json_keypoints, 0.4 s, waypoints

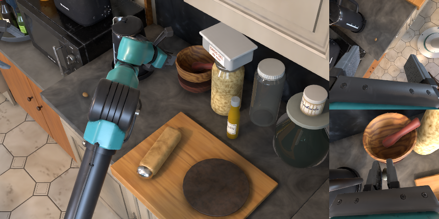R 790 -293 192, 61 -46 -64, -60 -80 0, 13. L 488 92 418, 32 -48 -82, -91 8 -40, 94. Camera -277 -654 1210, 62 23 -75, 28 -96 -6
{"right": {"points": [716.6, -237.6, 269.1, 800.2, -279.4, 192.0, 780.3, -305.9, 191.9]}, "left": {"points": [449.8, 149.5, 516.7, 436.1, 96.8, 395.5, 540.2, 88.0, 441.2]}}

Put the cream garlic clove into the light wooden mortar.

{"right": {"points": [749.4, -265.1, 291.2, 836.3, -297.3, 213.6, 821.2, -323.5, 213.4]}, "left": {"points": [449.9, 149.4, 516.7, 436.1, 96.8, 395.5, 540.2, 88.0, 441.2]}}
